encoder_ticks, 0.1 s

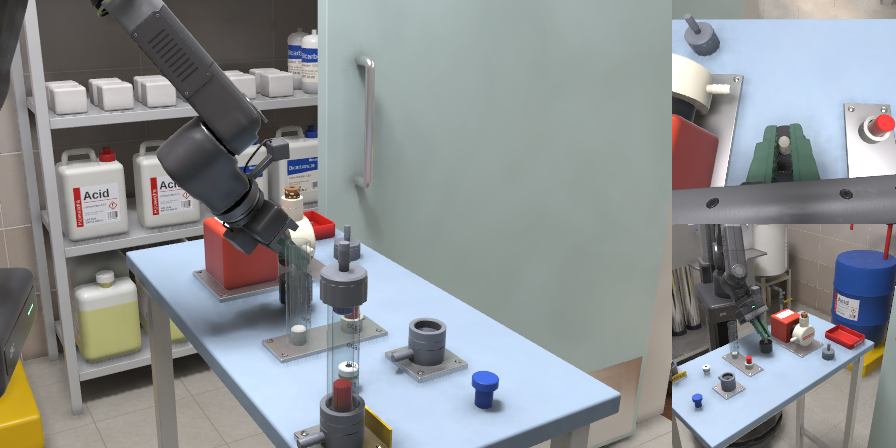R joints 12 37 103 80 25 71, 560 -14 79, 60 29 -75, 44 -90 0, 10. Torso joints 502. Camera 419 -1001 470, 19 93 -32, 98 -19 1
2186,2468,3215,2959,2333,2858,10,502

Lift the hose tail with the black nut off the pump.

2198,2501,3218,3026,2336,2773,1,502
